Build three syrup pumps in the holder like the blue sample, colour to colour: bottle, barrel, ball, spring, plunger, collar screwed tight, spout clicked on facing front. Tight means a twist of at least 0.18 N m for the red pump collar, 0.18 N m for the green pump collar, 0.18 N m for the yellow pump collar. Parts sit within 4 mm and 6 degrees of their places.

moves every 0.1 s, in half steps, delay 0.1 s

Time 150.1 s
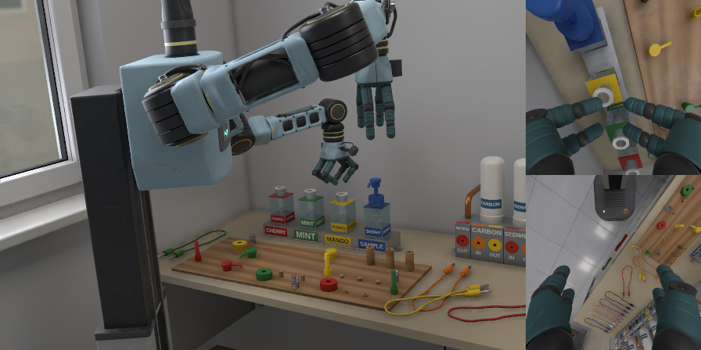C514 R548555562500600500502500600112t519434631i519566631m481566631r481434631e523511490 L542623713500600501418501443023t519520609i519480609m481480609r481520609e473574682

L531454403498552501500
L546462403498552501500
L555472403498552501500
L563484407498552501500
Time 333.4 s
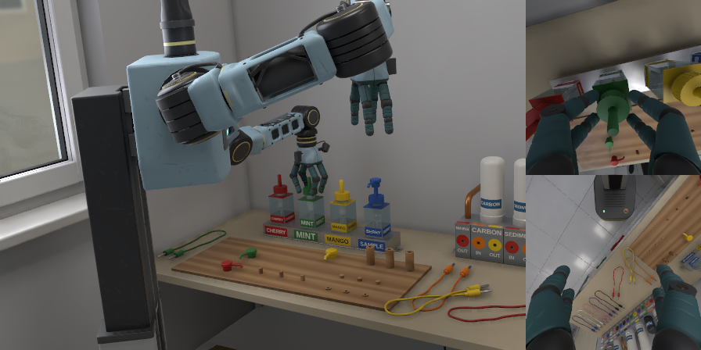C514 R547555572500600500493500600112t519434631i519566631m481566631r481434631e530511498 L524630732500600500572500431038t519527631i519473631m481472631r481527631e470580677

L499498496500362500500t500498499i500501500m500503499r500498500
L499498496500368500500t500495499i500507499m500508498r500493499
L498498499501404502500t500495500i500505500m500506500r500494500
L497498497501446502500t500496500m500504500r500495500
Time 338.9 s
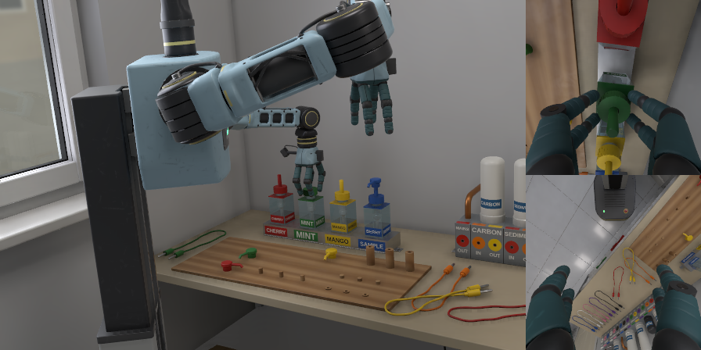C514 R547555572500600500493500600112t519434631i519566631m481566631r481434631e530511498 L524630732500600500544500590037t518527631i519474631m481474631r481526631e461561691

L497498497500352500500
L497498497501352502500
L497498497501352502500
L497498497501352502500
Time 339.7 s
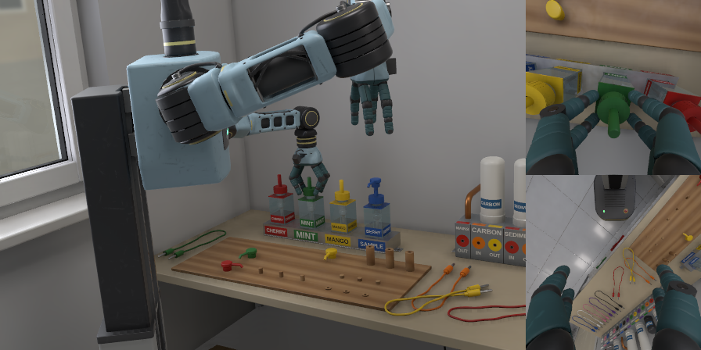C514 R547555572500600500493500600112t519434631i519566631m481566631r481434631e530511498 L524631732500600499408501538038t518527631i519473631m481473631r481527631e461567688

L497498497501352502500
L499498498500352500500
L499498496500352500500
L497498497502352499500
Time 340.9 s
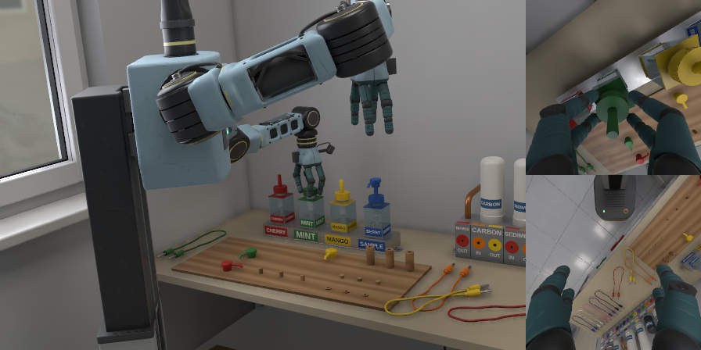C514 R547555572500600500493500600112t519434631i519566631m481566631r481434631e530511498 L524630732500600500549500413038t518527631i519473631m481473631r481527631e468578679

L497498497501352502500e529514479
L499498496501352502500t500489500i500511500m500511500r500489499
L499498496501352502500t500497499i500504499m500505499r500494498
L499498498501376502500t500496500i500503500m500504500r500495500
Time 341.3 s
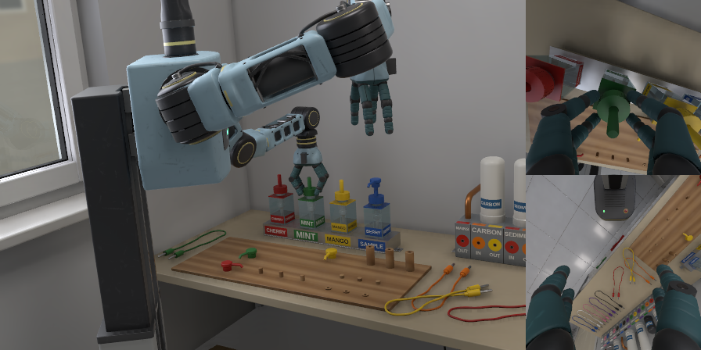C514 R547555572500600500493500600112t519434631i519566631m481566631r481434631e530511498 L524630732500600500597500477030t518523631i519477631m481477631r481523631e472581675

L499498496501420502500r500495500
Lt500501500r500496500
Lt500499500i500502500m500502500r500498500
L498498499502520499500t500494498i500509498m500509498r500493497
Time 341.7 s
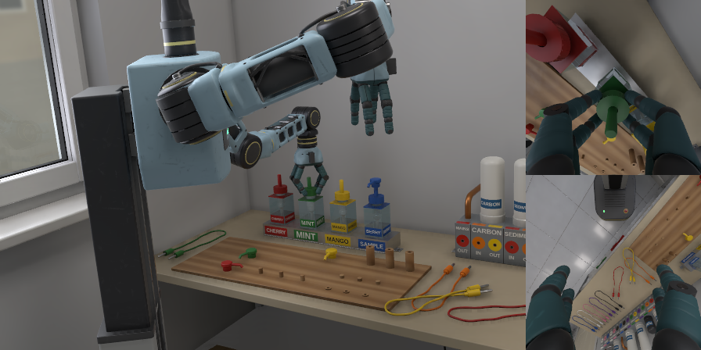C514 R547555572500600500493500600112t519434631i519566631m481566631r481434631e530511498 L524630732500600500598500521030t518523631i519477631m481478631r481519631e476583673

L498498499500568500500t500491497i500512496m500512496r500490496
L498500499499610498500t500493498i500510497m500509497r500491497
L498498499499634498500i500511497m500509497r500491497e469486528
L497498497499644498500t500493498i500513496m500510497r500489496
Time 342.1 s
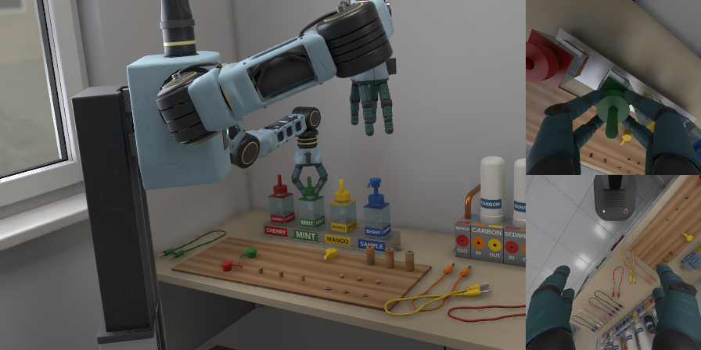C514 R547555572500600500493500600112t519434631i519566631m481566631r481434631e530511498 L524631732500600500599501484026t519521630i519478630m481481630r481518630e474582674

L497498497499648498500t500491497i500515495m500512496r500487495
L497498497499648498500t500490497i500516494m500513495r500486494
L498498499499648498500m500513495r500486495
L497498497499648498500
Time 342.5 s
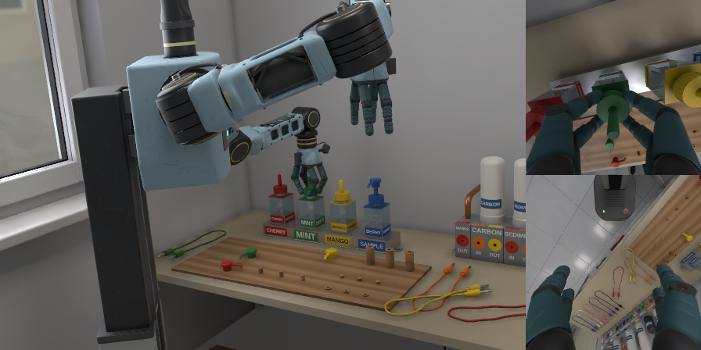C514 R547555572500600500493500600112t519434631i519566631m481566631r481434631e530511498 L524631732500600500556500417025t519520630i519479630m481482630r481517630e469580678

L498498499499648498500i500516495
L497498497500648500500
L498498499500648500500
L497498497500650500500
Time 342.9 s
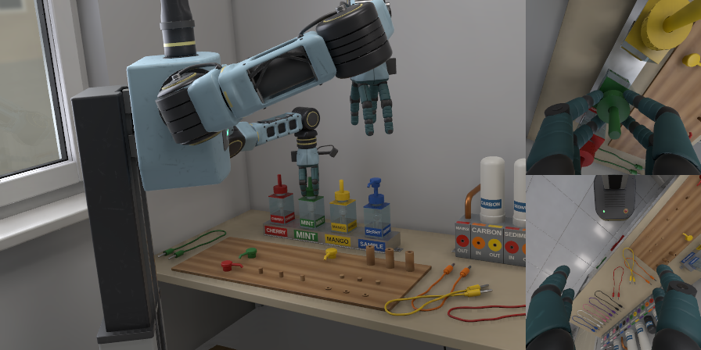C514 R547555572500600500493500600112t519434631i519566631m481566631r481434631e530511498 L524631732500600501478501402025t519520630i519479630m481482630r481517630e465576682

L497498497498650499500
L497498497498650499500
L497498497498648499500
L497498497500648500500
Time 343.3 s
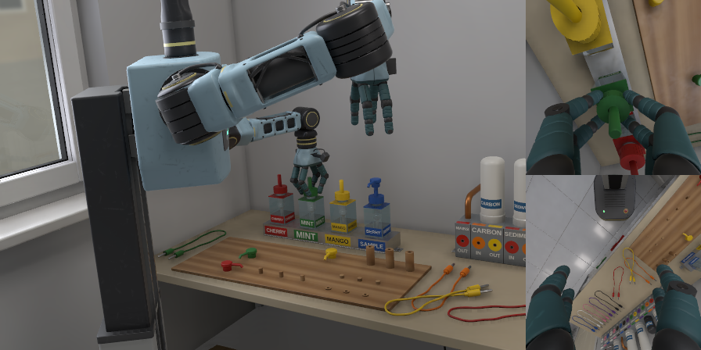C514 R547555572500600500493500600112t519434631i519566631m481566631r481434631e530511498 L524631732500600500413500451025t519520630i519479630m481482630r481517630e463572685

L497498497500648500500
L497498497500650500500
L497498497498650501500
L498498499498648501500
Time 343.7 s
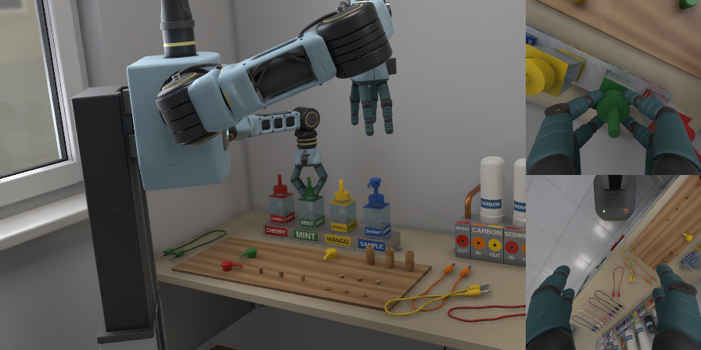C514 R547555572500600500493500600112t519434631i519566631m481566631r481434631e530511498 L524631732500600500405500530025t519520630i519479630m481482630r481517630e462569688

L497498497500648500500
L497498497499648498500
L497498497499650498500
L497498497500650500500
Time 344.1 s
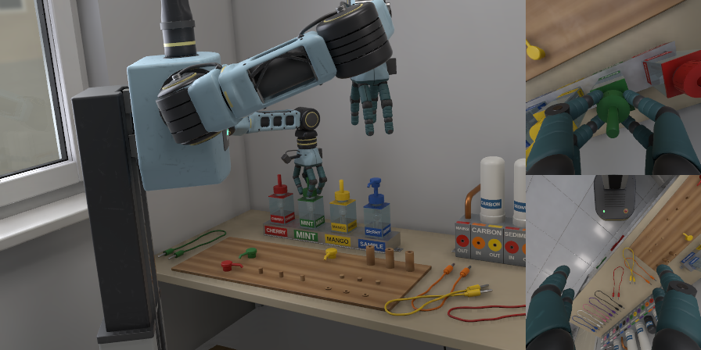C514 R547555572500600500493500600112t519434631i519566631m481566631r481434631e530511498 L524631732500600500457500590025t519520630i519479630m481482630r481517630e461565690

L498498499500650500500
L497498497500648500500
L498498499500648500500
L495498497500624500500
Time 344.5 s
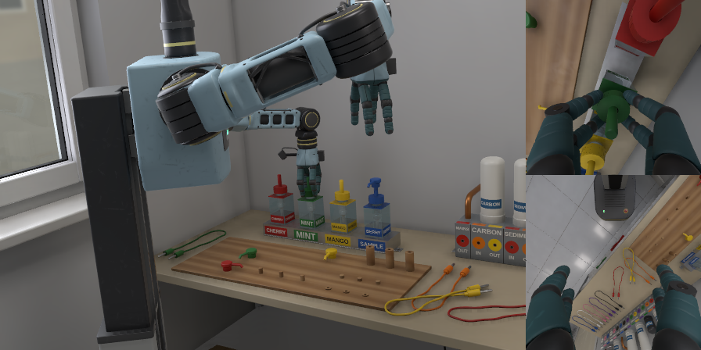C514 R547555572500600500493500600112t519434631i519566631m481566631r481434631e530511498 L524631732500600500538500593025t519520630i519479630m481482630r481517630e461562691

L497498497500580500500
hold
Li501517494m501512496r501486495
hold
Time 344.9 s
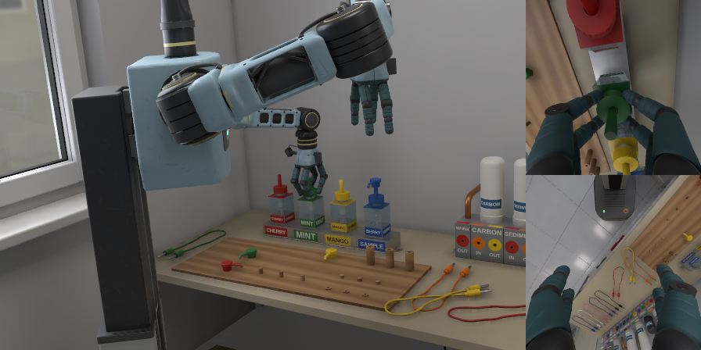C514 R547555572500600500493500600112t519434631i519566631m481566631r481434631e530511498 L524631732499600500574500568024t520519630i519479630m481483630r481517630e461561692

hold
L495498497500502500500t499494498i501513495m501508497r501490496
Lt500498499i500504499m500503499r500496499
Lt500501500i500499500m500499500r500501500
Lt500503500i500497500m500497500r500503500
Lt500505500i500495500m500495500r500505500
hold
Li500498500m500497500
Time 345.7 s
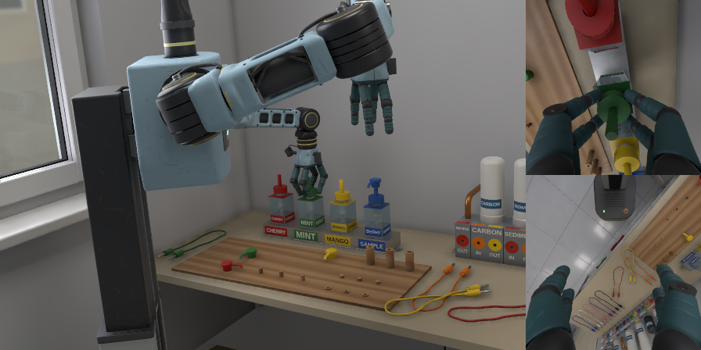C514 R547555572500600500493500600112t519434631i519566631m481566631r481434631e530511498 L524631732499600500574500567030t520522630i519476631m481480630r481521630e460561692

hold
L499496496500494500500
L499496498500456500500
L498496499500412500500
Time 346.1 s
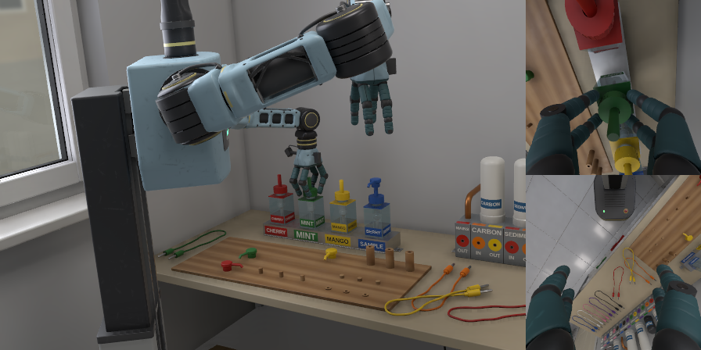C514 R547555572500600500493500600112t519434631i519566631m481566631r481434631e530511498 L524631732499600500574500567035t520525630i519474631m481477630r481523630e460561692

L498498499500378500500
L497498497502364499500
L497498497500358500500t499501500m500498500r500502500
L497498497500356500500t499496501i500505501m500502501r500497501
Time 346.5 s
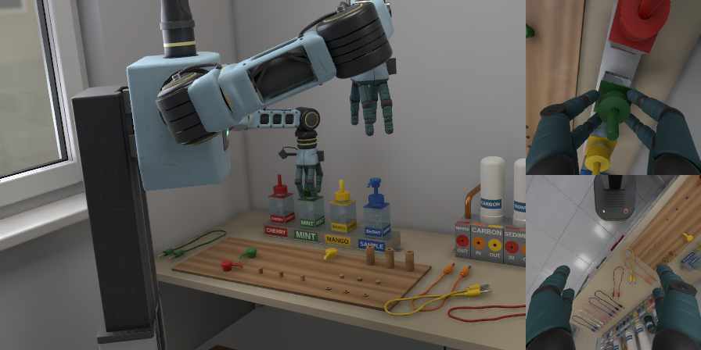C514 R547555572500600500493500600112t519434631i519566631m481566631r481434631e530511498 L524631733500600500528500596035t520525630i519474631m481477630r481523630e461562691

L497498497500356500500t499491501i500510501
L497498497501364502500
L497498497501400502500t500498500i500505500m500504501r500495500
Lt500498499i500503499m500503499r500496499
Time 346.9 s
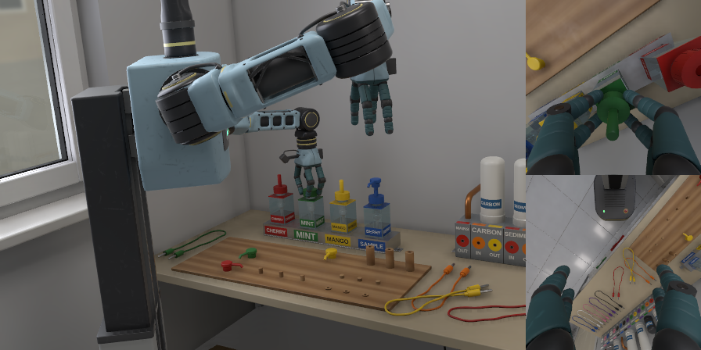C514 R547555572500600500493500600112t519434631i519566631m481566631r481434631e530511498 L524631732500600499451500587023t519520631i519480632m481478631r481522631e461565690

Lt500495498i500508497m500512497r500489497
L498498499500500500500t500489496i500515494m500517494r500483494
L497498497500542500500t500489496i500516493m500518493r500482493
L497498497499584498500
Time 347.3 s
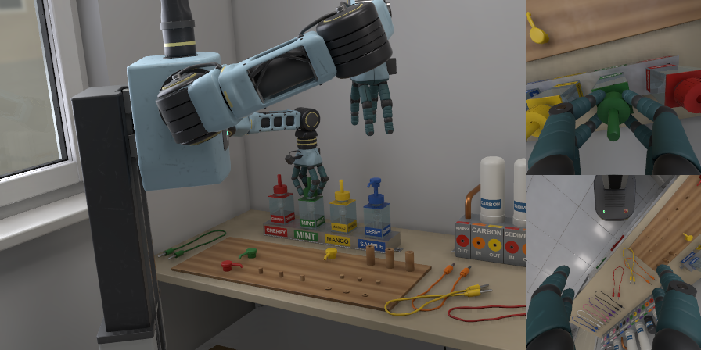C514 R547555572500600500493500600112t519434631i519566631m481566631r481434631e530511498 L524631732499600499432500573020t519518631i519482631m481479631r481520631e461566689

L497498497499618498500t499493498i500513495m500514495r500485495
L497498497499626498500t499492497i500515494m500515494r500483493
L497496497500598500500i500516494r500481493
Lt498493497r500482493
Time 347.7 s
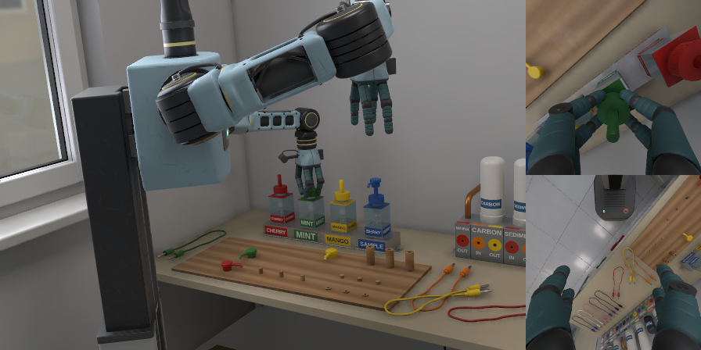C514 R547555572500600500493500600112t519434631i519566631m481566631r481434631e530511498 L524632732500600499478501597016t520515630i519483630m481481630r481521631e461564690

L499496498
hold
hold
hold
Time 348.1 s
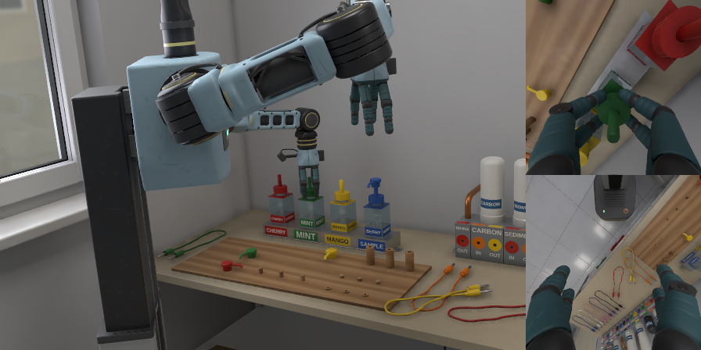C514 R547555572500600500493500600112t519434631i519566631m481566631r481434631e530511498 L524632732499600499501501600015t521514629i519483630m481481630r481522631e461563691

Lt499497499i500508497m500507498r500491497
Lt500501500i500499500m500501500r500499500
Lt500502500i500498500m500498500r500502500
Lt500505500i500495500m500496500r500503500
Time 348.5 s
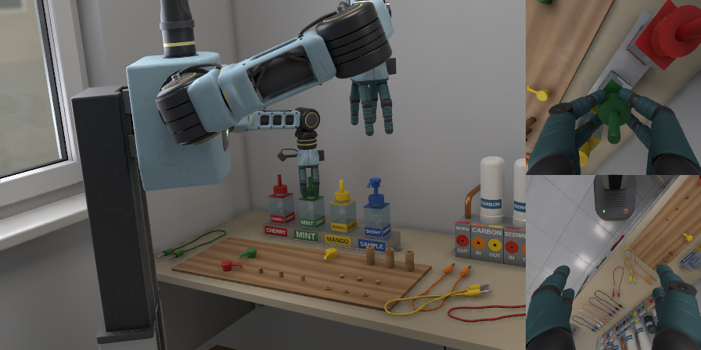C514 R547555572500600500493500600112t519434631i519566631m481566631r481434631e530511498 L524631732499600500501500600015t522514629i519483630m481480630r481524631e461563691

Lt499510501i500491501m500493500r500506500
Lt498512501i500491500m500492500r500506499
Lt497510501i500494500m500495500r500502499
Lt498504501i500497500m500499500r500499500
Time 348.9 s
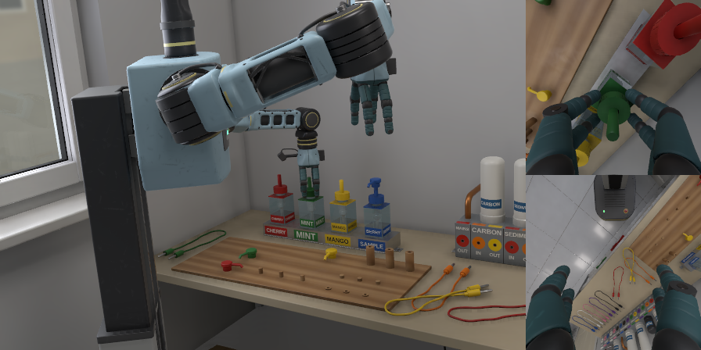C514 R547555572500600500493500600112t519434631i519566631m481566631r481434631e530511498 L524631732499600500503500600034t520525630i519475631m481473631r481529631e461563691

L497480497
L497448497
L493414490500498500500t500503500i500496500m500497500r500503500
L486392473500494500500t500504500
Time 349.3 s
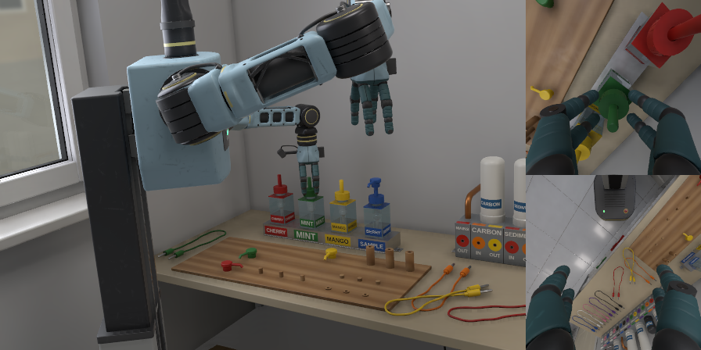C514 R547555572500600500493500600112t519434631i519566631m481566631r481434631e530511498 L524627732499600500503500600038t519527631i519473631m481473631r481527631e460562691

L482406443500488500500
L486444406500480500500
L495492382500474500500
L510534376500472500500
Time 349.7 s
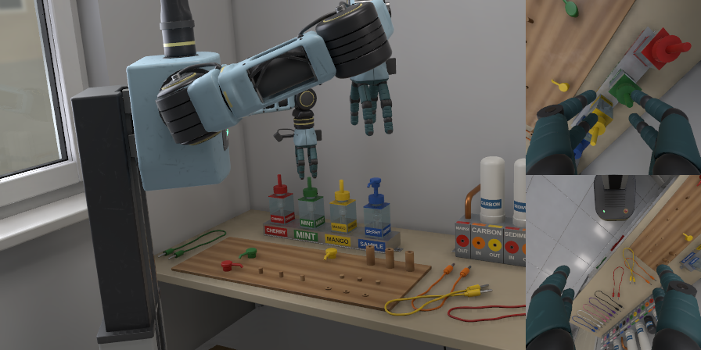C514 R547555572500600500493500600112t519434631i519566631m481566631r481434631e530511498 L522615723500600500495499600045t519531631i519470631m481470631r481531631e453557693

L524564380498470501500
L533586388498470499500
L539598394498470499500
L541604400498470499500e537568464
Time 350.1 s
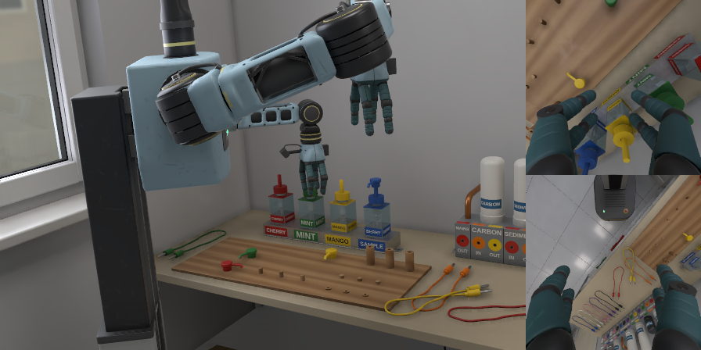C514 R547555572500600500493500600112t519434631i519566631m481566631r481434631e530511498 L526625705499600501479499598045t519531631i519470631m481470630r481531631e451563691

L542606406499470498500
L544610411499470498500
L541602423499474498500
L532588440499478498500
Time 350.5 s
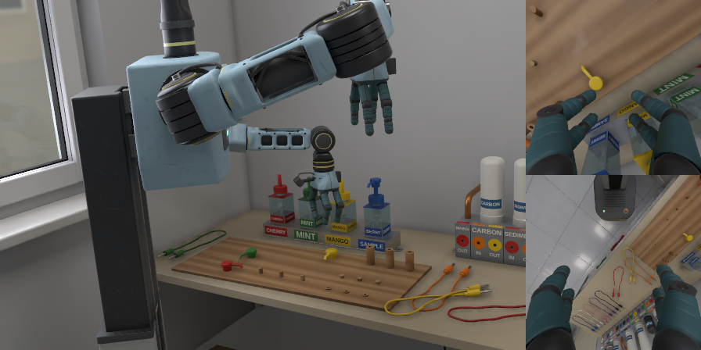C514 R547555572500600500493500600112t519434631i519566631m481566631r481434631e530511498 L533642691499600500463500593045t519531631i519469631m481470630r481531631e457574684

L521562460
L510536478499492498500
L503514489
hold
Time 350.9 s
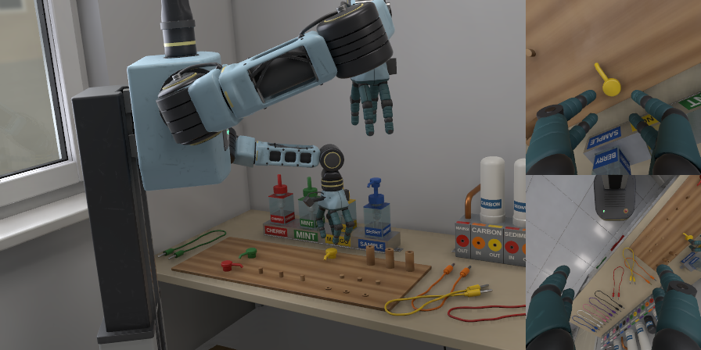C514 R547555572500600500493500600112t519434631i519566631m481566631r481434631e530511498 L537652685500600499456500590045t519531631i519469631m481470630r481531631e462581679

hold
L499498498502500499500
L499498498
hold
L499502498500500500500
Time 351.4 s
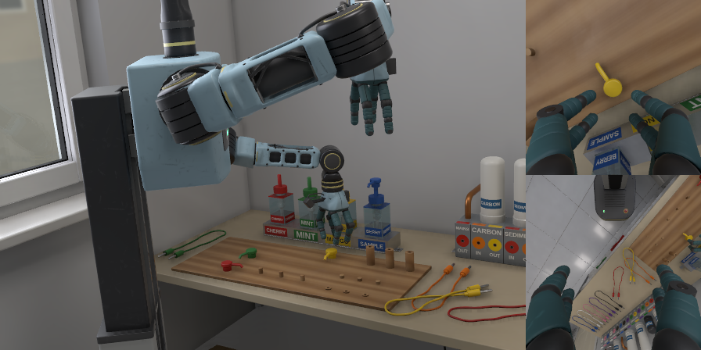C514 R547555572500600500493500600112t519434631i519566631m481566631r481434631e530511498 L537652685500600500456500590045t519531631i519469631m481470630r481531631e462581678

L499522498
L501542498
L503548497
L501544496
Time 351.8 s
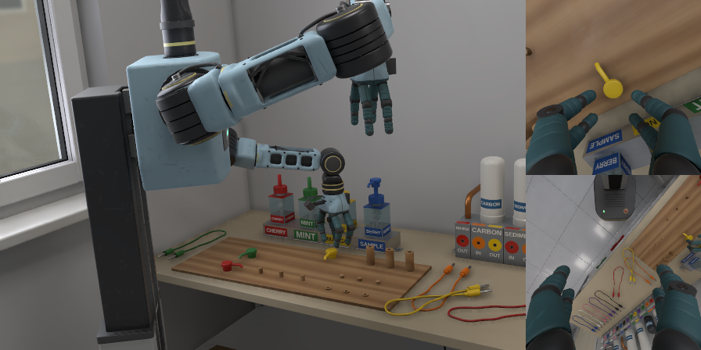C514 R547555572500600500493500600112t519434631i519566631m481566631r481434631e530511498 L537655685500600499455500590045t519531631i519469631m481470630r481531631e463582677

hold
L497514497
hold
Lt500494500i500505500m500505500r500494500
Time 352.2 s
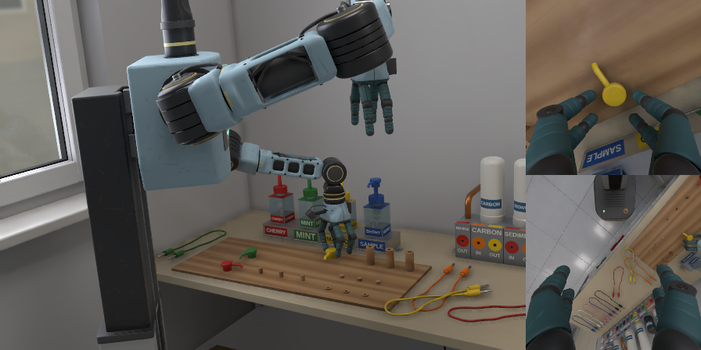C514 R547555572500600500493500600112t519434631i519566631m481566631r481434631e530511498 L538661684500600500456500590045t519531631i519469631m481470630r481531631e465584675

Lt500488500i500512500m500511500r500488500
Lt500488500r500488500
Lt500498500i500502500m500502500r500498500
Lt500497499i500506499m500505499r500494498
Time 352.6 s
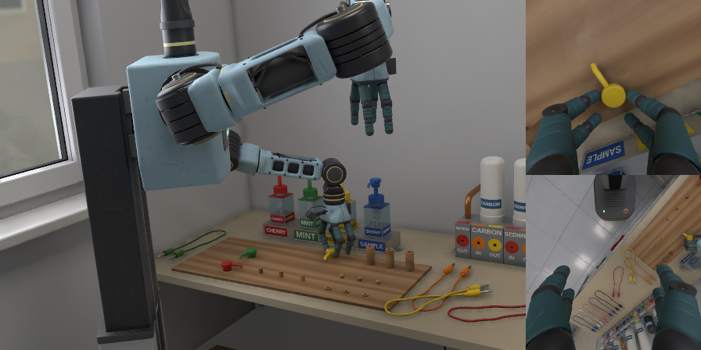C514 R547555572500600500493500600112t519434631i519566631m481566631r481434631e530511498 L537661684500600500456500590029t519522631i519477631m481477631r481522631e465584675

Lt500493497i500512496m500510497r500489496
Lt500489496i500516494m500515495r500484494
Li500515495r500488496
Lt500489497i500516495m500509497r500492497
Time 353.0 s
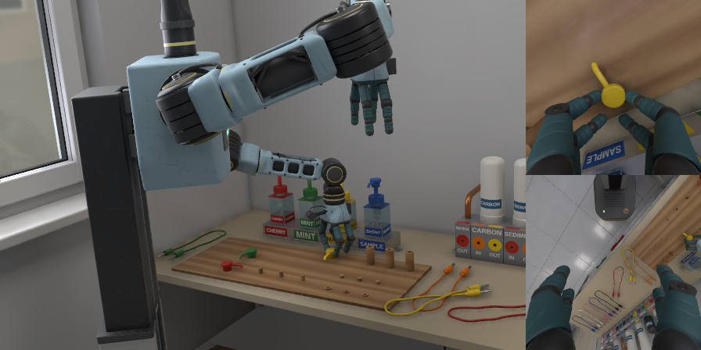C514 R547555572500600500493500600112t519434631i519566631m481566631r481434631e530511498 L537661684500600500456500590026t519521630i519479631m481486628r481513628e465584675

Lm500504499r500496499
hold
Li500517494
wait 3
L500498500
hold
hold
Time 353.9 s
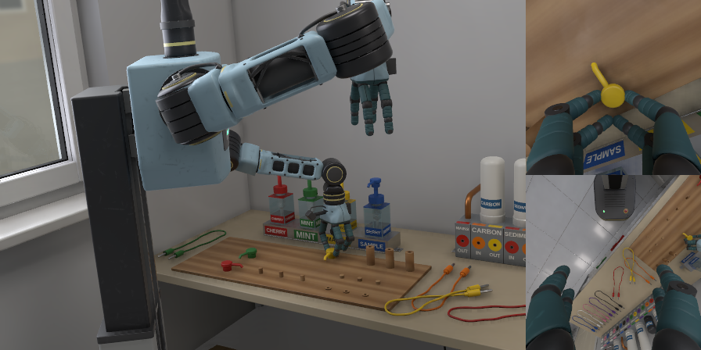C514 R547555572500600500493500600112t519434631i519566631m481566631r481434631e530511498 L537661684500600500455500590025t519520630i519478631m481492626r481506626e465584675

hold
L498466501501500498500
L497432505503500497500
L500398519504502493500
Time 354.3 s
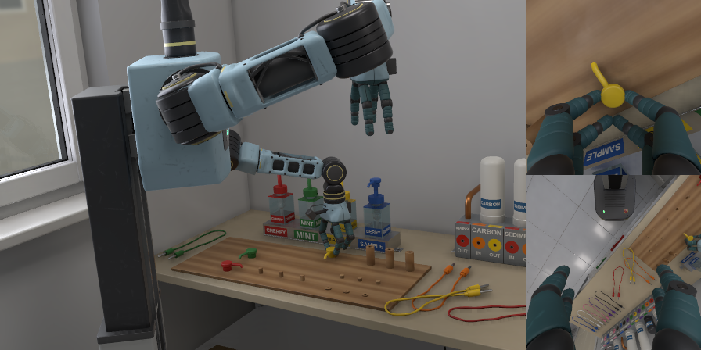C514 R547555572500600500493500600112t519434631i519566631m481566631r481434631e530511498 L538659685500600500455500590025t519520630i519478631m481492626r481506626e464583675

L502378533507502488500
L503370545507504483500
L506368553507504483500e470450538
L510370560507504483500
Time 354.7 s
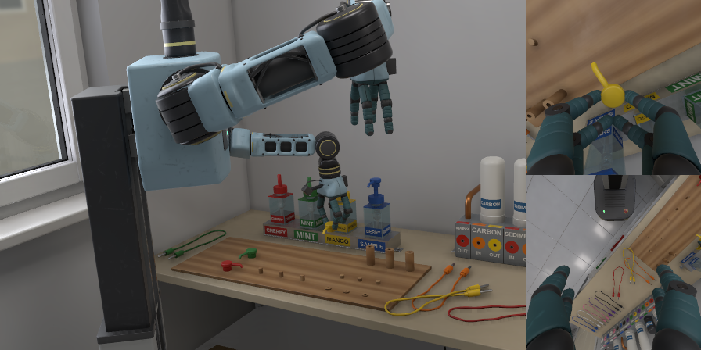C514 R547555572500600500493500600112t519434631i519566631m481566631r481434631e530511498 L538641690507600503457500590025t519520630i519478631m481492626r481506626e459577682

L514372565507504483500
L518376572509504481500
L521382577509504481500
L530396585509504483500
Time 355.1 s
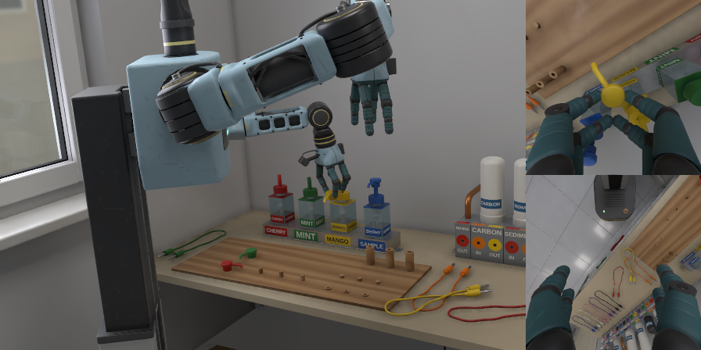C514 R547555572500600500493500600112t519434631i519566631m481566631r481434631e530511498 L541621701517598507459501591025t519520630i519478631m481492626r481506626e455569687

L536416589507504483500
L537448581506504486500
L531480562505502488500
L519498536504502493500
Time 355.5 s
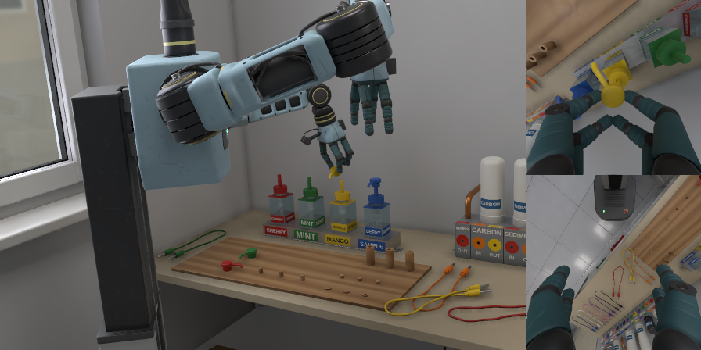C514 R547555572500600500493500600112t519434631i519566631m481566631r481434631e530511498 L547608715526596510461501592025t519520630i519478631m481492626r481506626e458563691

L509502516
hold
hold
hold
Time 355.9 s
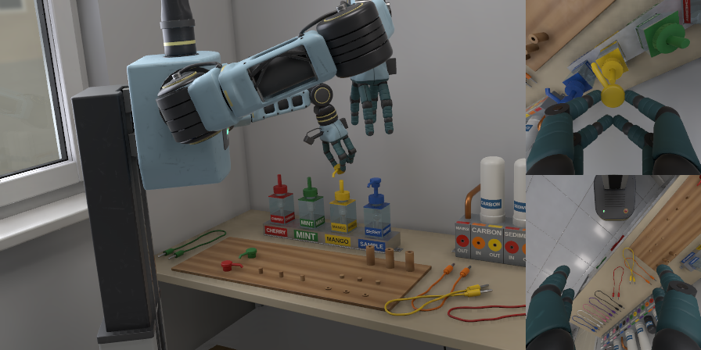C514 R547555572500600500493500600112t519434631i519566631m481566631r481434631e530511498 L549609719528595511461501592025t519520630i519478631m481492626r481506626e460563691

hold
L492512494502500499500
L489526491
L489528491
L492522494
